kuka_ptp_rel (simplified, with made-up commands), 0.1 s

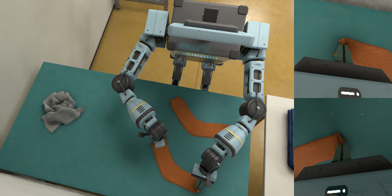R joints 102 25 -75 80 74 -96 118, 579 -142 834, -2 0 -100, -91 -41 1, 4. L joints 107 10 -82 49 60 -58 34, 764 100 837, 53 -9 -85, -16 -99 1, 4. Torso joints 376. Base. Camera 901 -79 2106, -40 -12 -91, -21 98 -4

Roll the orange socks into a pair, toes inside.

R: PTP_REL {A1 0.56, A2 0.47, A3 0.45, A4 1.67, A5 0.53, A6 -1.05, A7 0.59}
R: GRIP(5.8)
L: PTP_REL {A1 0.78, A2 1.07, A3 0.20, A4 2.47, A5 0.30, A6 -2.51, A7 1.26}
L: GRIP(4.4)
